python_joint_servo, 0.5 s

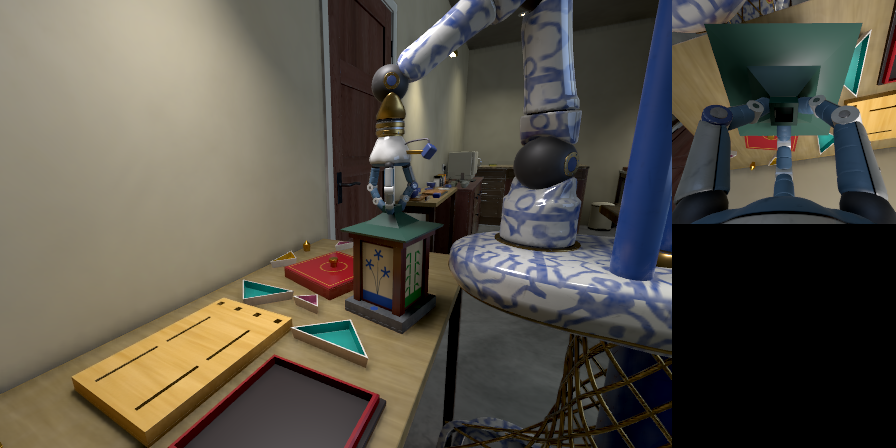R joints -54 2 -28 126 2 53 -21, 347 144 248, -2 0 -100, 69 72 -1, 27, tips 0 -24 145, 20 11 146, -14 8 144. Torso joints 571. Base. Camera 126 775 364, 48 -84 -23, -87 -49 -3
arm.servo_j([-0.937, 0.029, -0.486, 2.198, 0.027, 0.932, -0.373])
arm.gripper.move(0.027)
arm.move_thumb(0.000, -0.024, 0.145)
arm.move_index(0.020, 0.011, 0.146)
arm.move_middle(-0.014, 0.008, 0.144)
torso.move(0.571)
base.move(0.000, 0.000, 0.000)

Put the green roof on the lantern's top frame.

arm.servo_j([-0.935, 0.035, -0.485, 2.203, 0.032, 0.920, -0.378])
arm.gripper.move(0.031)
arm.move_thumb(0.000, -0.027, 0.146)
arm.move_index(0.022, 0.012, 0.146)
arm.move_middle(-0.016, 0.010, 0.145)
